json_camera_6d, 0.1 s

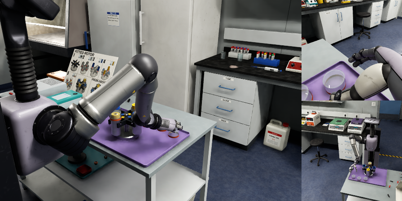R 88 115 1181, 16 31 94, 98 8 -19, 64, tips 13 1 105, 20 77 106, 5 77 105, -8 34 55. Base. Camera 627, 0 -93 -38
{"arm": {"position": [0.088, 0.115, 1.181], "rotation": [0.136, -0.948, 0.289, 0.978, 0.082, -0.190], "gripper": 0.064, "thumb": [0.013, 0.001, 0.105], "index": [0.020, 0.077, 0.106], "middle": [0.005, 0.077, 0.105], "ring": [-0.008, 0.034, 0.055]}, "base": [0.000, 0.000, 0.000]}

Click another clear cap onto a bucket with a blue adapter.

{"arm": {"position": [0.104, 0.121, 1.214], "rotation": [0.136, -0.947, 0.290, 0.978, 0.082, -0.190], "gripper": 0.064, "thumb": [0.013, 0.001, 0.105], "index": [0.020, 0.077, 0.106], "middle": [0.005, 0.077, 0.105], "ring": [-0.008, 0.034, 0.055]}, "base": [0.000, 0.000, 0.000]}
